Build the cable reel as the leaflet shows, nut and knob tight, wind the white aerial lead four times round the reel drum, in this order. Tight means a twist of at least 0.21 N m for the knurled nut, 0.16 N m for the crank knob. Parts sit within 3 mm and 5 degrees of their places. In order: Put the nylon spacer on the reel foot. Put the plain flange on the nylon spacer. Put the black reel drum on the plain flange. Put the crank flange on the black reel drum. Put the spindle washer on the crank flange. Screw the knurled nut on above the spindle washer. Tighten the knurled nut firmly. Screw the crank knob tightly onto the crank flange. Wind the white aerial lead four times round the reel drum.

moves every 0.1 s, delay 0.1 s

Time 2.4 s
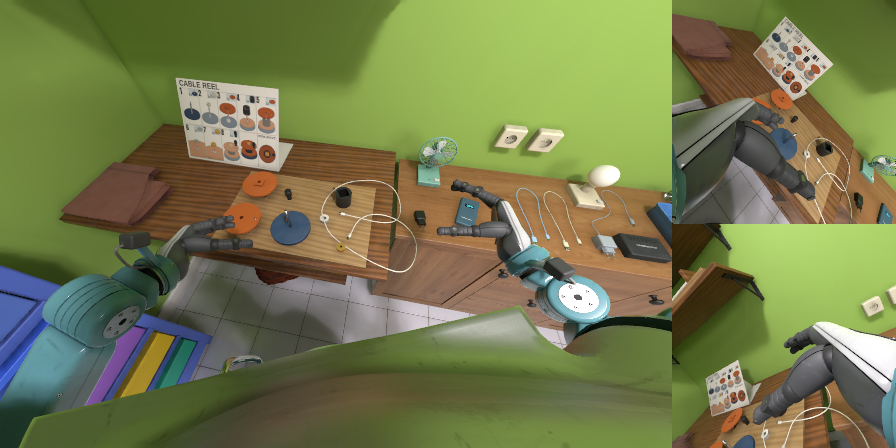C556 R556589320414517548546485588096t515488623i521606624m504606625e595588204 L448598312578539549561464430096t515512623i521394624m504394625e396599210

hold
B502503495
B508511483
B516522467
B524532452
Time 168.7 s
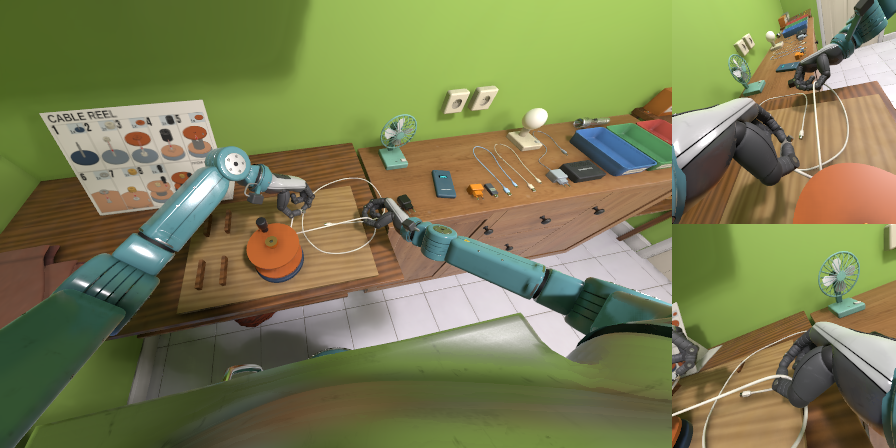C556 R517632348411542515516500599000t518539607i519551608m507543572e605591268 L473623344519596478425500434000t520465606i519445607m506455563e415583276

R496500502 L444500502
R496500502 L445500492
R497500502 L448500481
R497499501 L452500472
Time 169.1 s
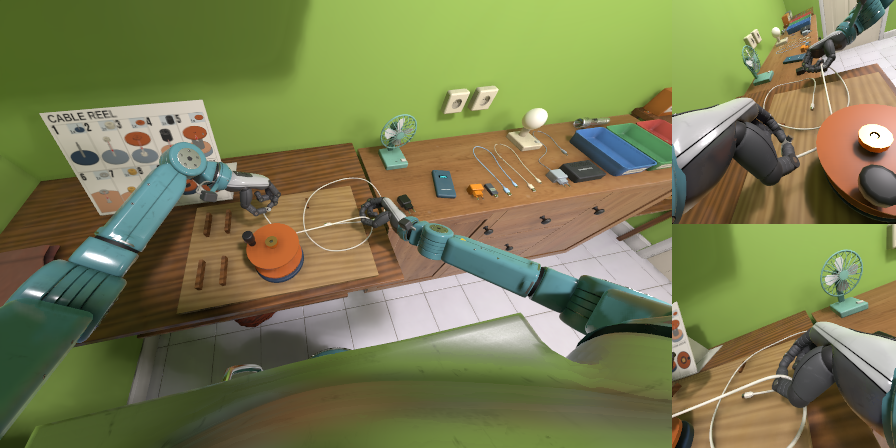C556 R515632348411542515516500599000t518539607i519551608m507543572e603591269 L450623344519596478425500433000t520465606i519445607m506455563e405581272

R496499501 L459501463
R496500501 L466500456
R498500501 L475500449t498488494i503513491
L485501445e469497450
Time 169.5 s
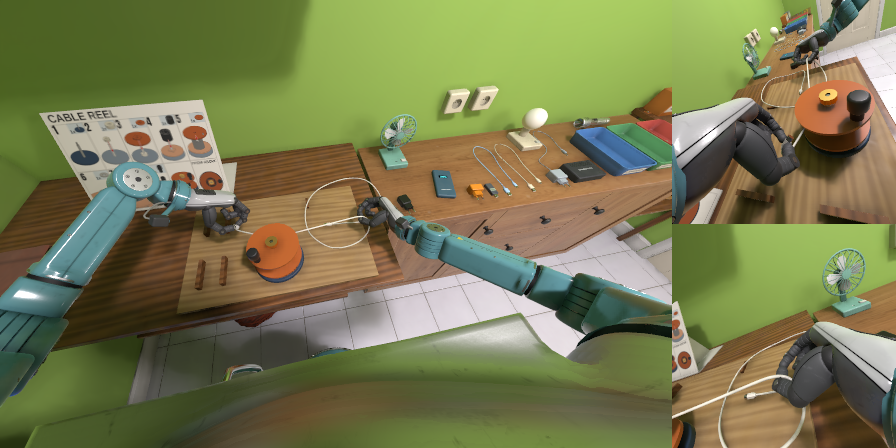C556 R514632349411542515516500599000t518539607i519551608m507543572e603592270 L433622328519596479426500433000t520465606i519445607m506455563e391583257

L497501443
L508500443
L519500446
L528501450
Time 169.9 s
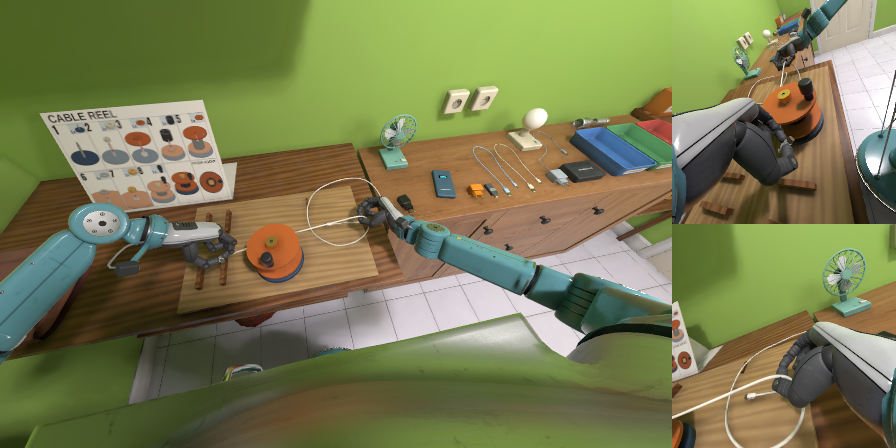C556 R514632349411542515516500599000t518539607i519551608m507543572e602592270 L433623305519596479425500433000t518465606i519445608m506455563e379581237

L538501456
L543500464
L539500475
L530500484
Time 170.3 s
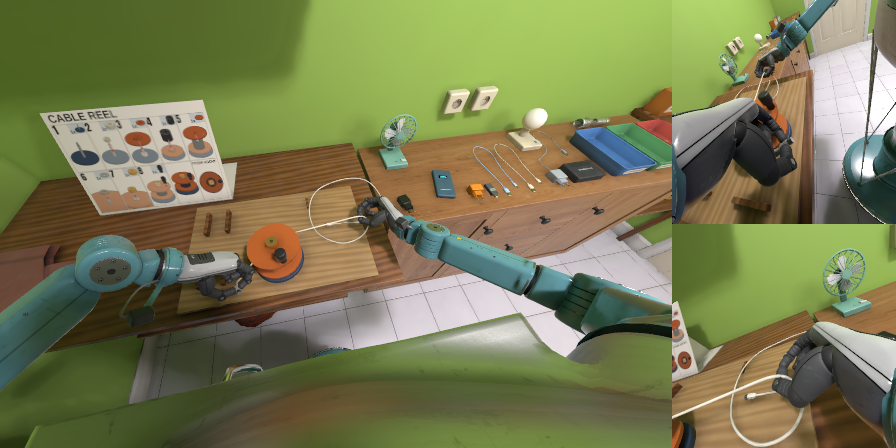C556 R514632349411542515516500599000t518539607i519551608m507543572e602592270 L448623289519596479425500433000t517464606i519445608m506455563e377581227

L517500492
hold
hold
hold
R500499501 L514500498
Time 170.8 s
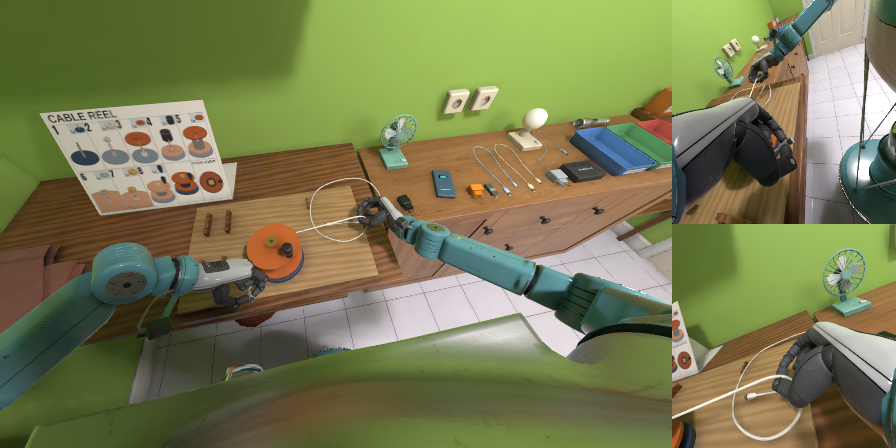C556 R514632349411542515516500599000t518539607i519551608m507543572e602592270 L454623286519596478425500434000t517464606i519445608m506455563e379584227

R500498501 L529500498
R501498501 L543499503
R501498500 L550499509
R501497500 L552499518
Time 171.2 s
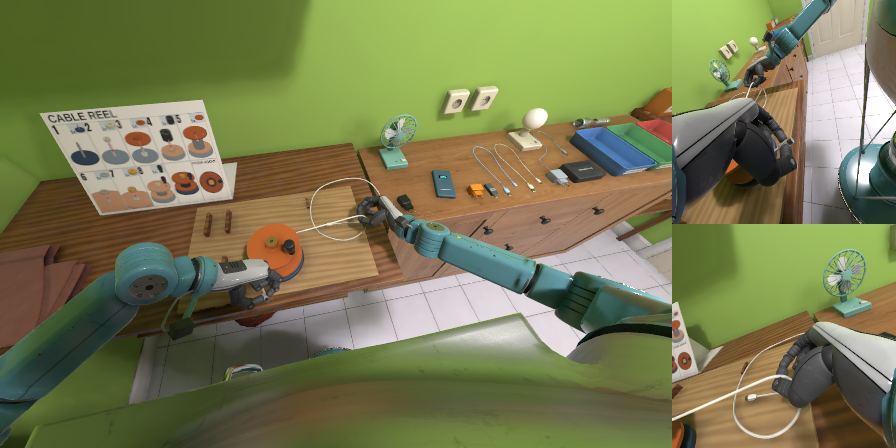C556 R514632349411542515517500599000t518539607i519551608m507543572e603591271 L464623286519596478425500434000t517464606i519445608m506455563e386590232

R501497501 L549500527
R501497501 L543500537
R500498501 L536499544t502489496i503514490
R500498501 L526499550
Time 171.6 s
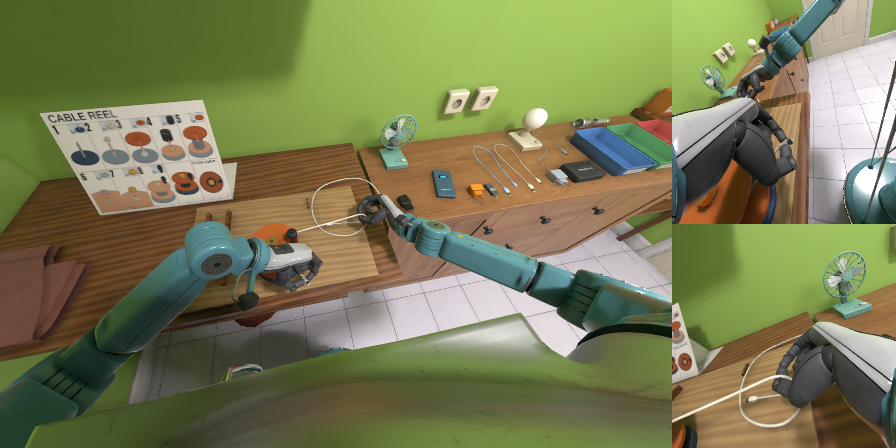C556 R514631350411542515517500599000t518539607i519551608m507543572e603591271 L484623296519596478425499434000t517464606i519445608m506455563e403598248

R500497501 L516499554
L505499557
R501497500 L495499557
R501497501 L483499554
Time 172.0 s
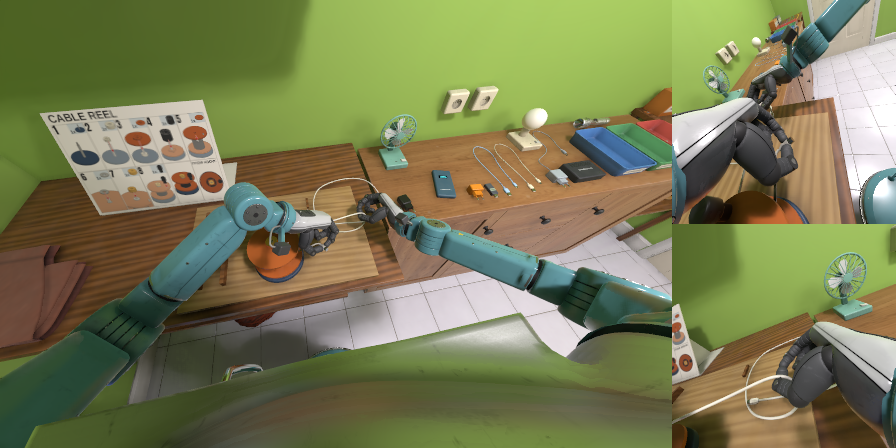C556 R514630350411542515517500599000t518539607i519551608m507543572e603590272 L491623318519596477425499434000t518465606i519446608m506455563e415595264

R500497501 L473499549
R500498501 L463499542
R501497501 L456499535t500487494
R500493502 L450500525
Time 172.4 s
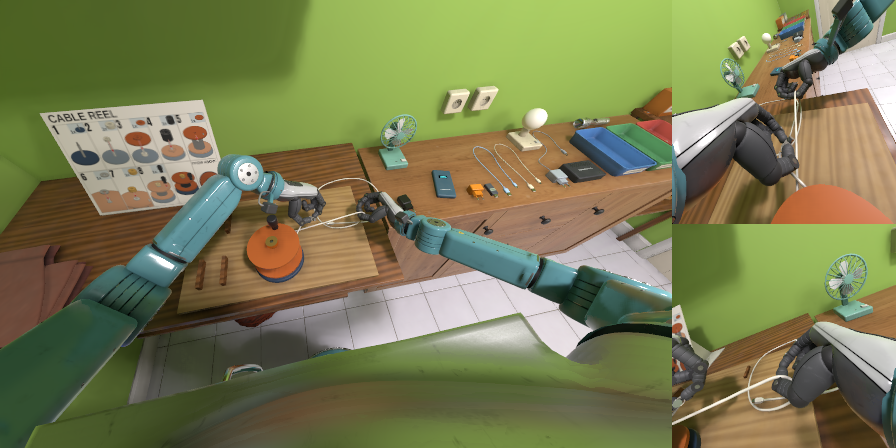C556 R513628350411542515517500599000t518539607i519551608m507543572e604589273 L481623339519595477425500434000t519466607i519446607m506455563e418587274

R498488504e505489511 L446500516
R496485504 L444499505
R495483505 L444499494
R495483504 L446500482
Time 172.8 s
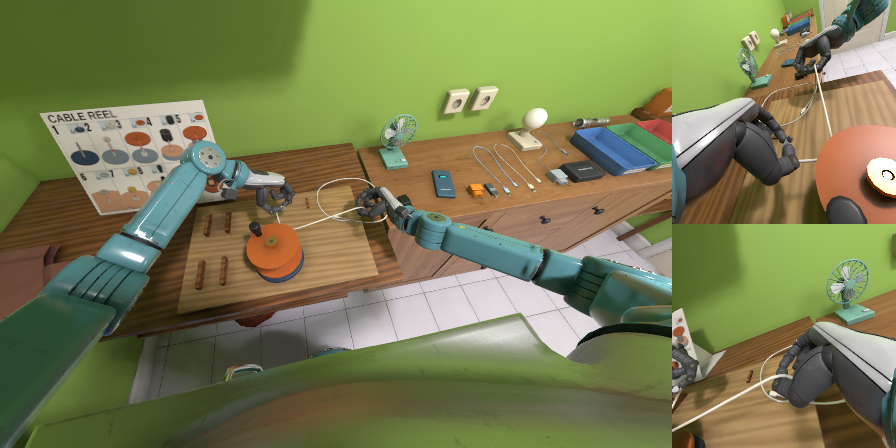C556 R512624351411542515517500599000t518539607i519551608m507543572e605586276 L459623346520596478425500433000t520466607i519446607m506455563e410582274

R494483505 L449501472
R494485507 L456501463
R495489510 L463501455
R496493512 L473501449
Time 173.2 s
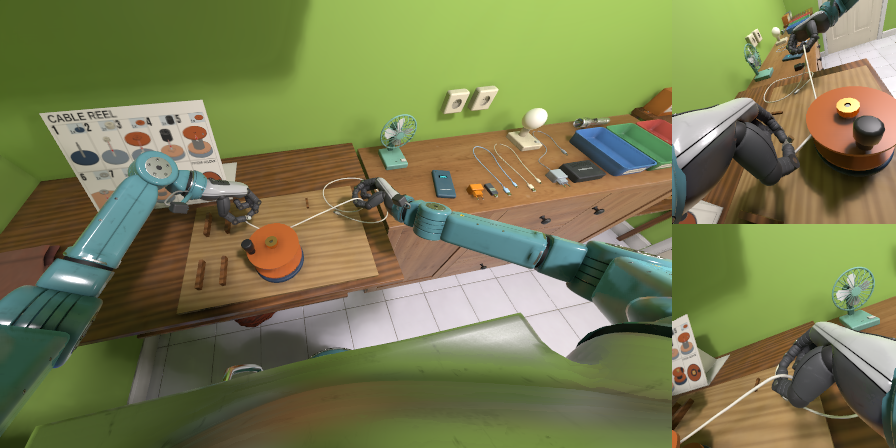C556 R510617354411542515517500599000t518539607i519551608m507543572e605582281 L439623336520596479425501433000t520466607i519446607m506455563e396584263

R497497513 L483500445
R497499514 L495500442
R497500514 L506501442
R497499514 L518501444
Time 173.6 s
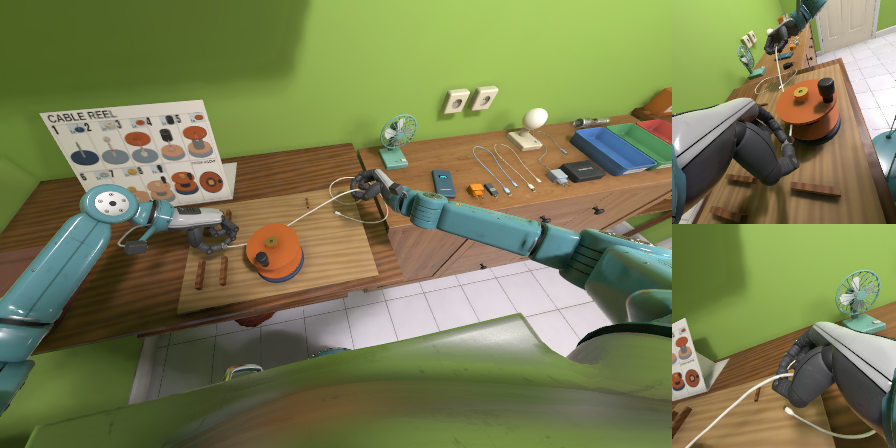C556 R508616359411542515516500599000t518539607i519551608m507543572e603581285 L431622314519596479426501433000t520466607i519446607m506455563e384585242

R498500513 L527501448
R498500513 L537500456
R498500512 L544500464
R499500508 L550500474
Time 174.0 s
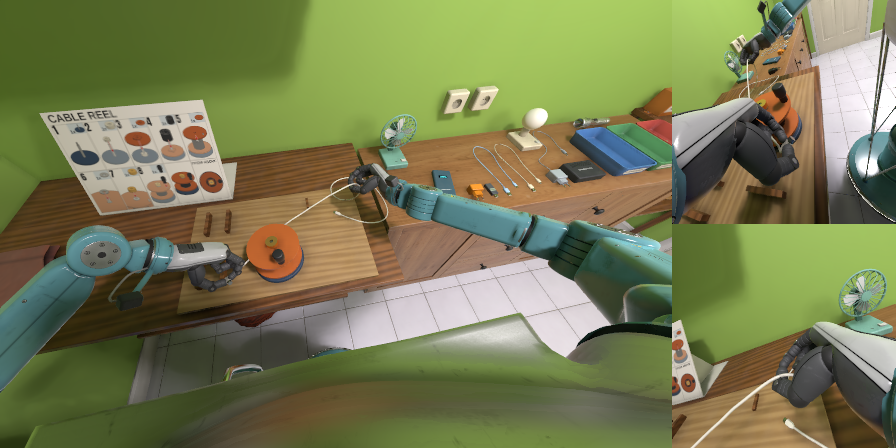C556 R507615365411542515516500599000t518539607i519551608m507543572e600580289 L441623293519596479425500433000t519466607i519446608m506455563e380584226

L551500482
L543499491
L532499497
L518500500
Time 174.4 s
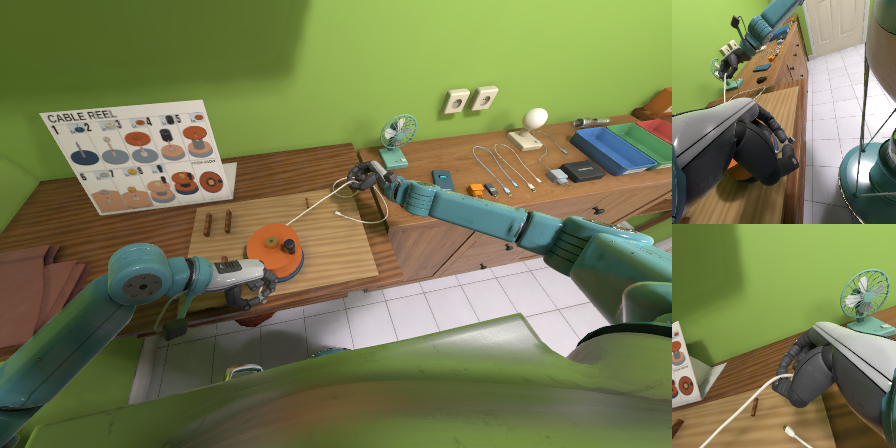C556 R507615367411542515516500599000t518539607i519551608m507543572e599580290 L461623285519596478425500433000t519466607i519446608m506455563e387592228

hold
hold
hold
R505501490 L512500503
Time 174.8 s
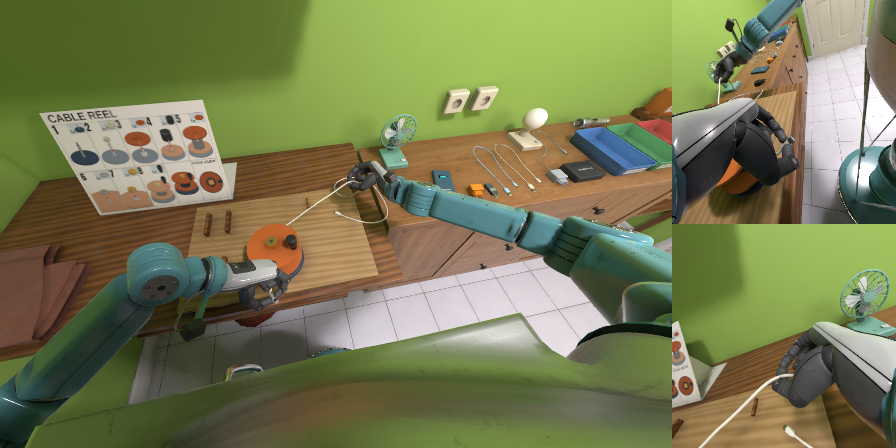C556 R507615367411542515516500599000t518539607i519551608m507543572e599580290 L466623285519596478425500434000t519466607i519446608m506455563e390594230

R509503479 L526500509
R513505471e517502479 L539500518
R514507468e518502476 L544500527t499487493
R514511469e516506473 L542499536
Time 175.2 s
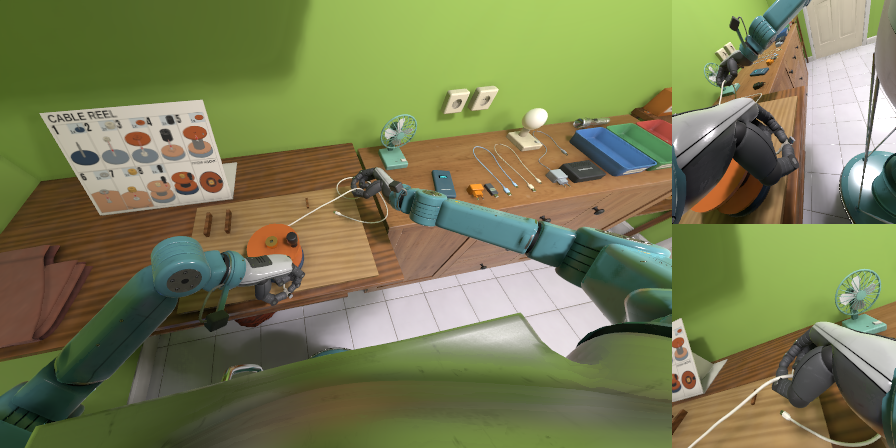C556 R510617359411542515517500599000t518539607i519551608m507543572e604581284 L475623289519596478425500433000t519466607i519446608m506455563e398599237

R513516470e512511471 L535499543
R511521472e506514470 L525499550
R509524475e502516470 L516499554
R507523480e499515473 L504500556
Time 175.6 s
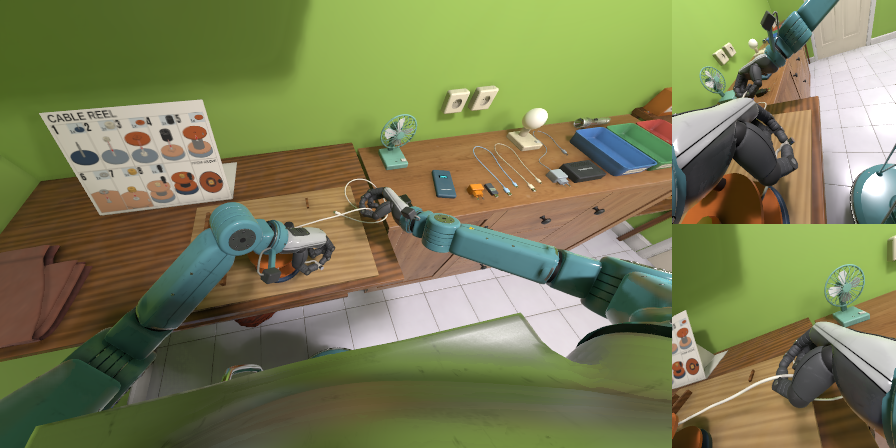C556 R515623346411542515517500599000t518539607i519551608m507543572e609585272 L490623306519596477425499434000t518465607i519446608m506455563e414600255

R506520485e497513478 L494500556
R504511491e498507487 L482499554
Re500502495 L473499550
R501500500 L463499543
